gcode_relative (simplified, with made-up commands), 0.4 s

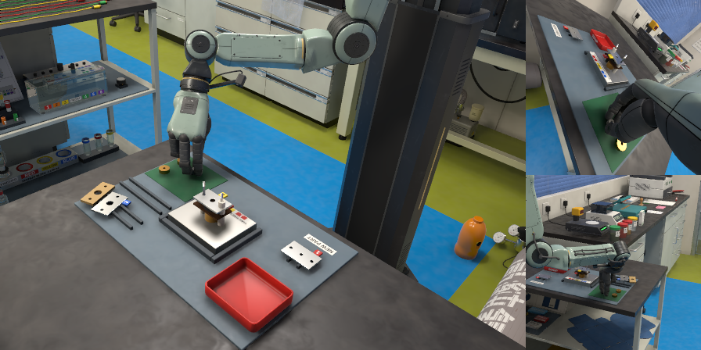R 489 -162 27, 0 0 -100, 79 61 0, 5, tips 19 44 149, 31 69 150, 8 69 150, -14 51 68. Base. Camera 1066 585 641, -61 -57 -56, -71 70 8

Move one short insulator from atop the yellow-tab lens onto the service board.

G91 G1 X0.0 Y0.0 Z1.0 A0.0 B0.0 C0.0 S16.8
M100 (thumb) -0.3 -7.1 0.2
M100 (index) 0.2 6.3 0.1
M100 (middle) 0.0 6.8 0.2
M100 (ring) 0.0 -0.2 2.5
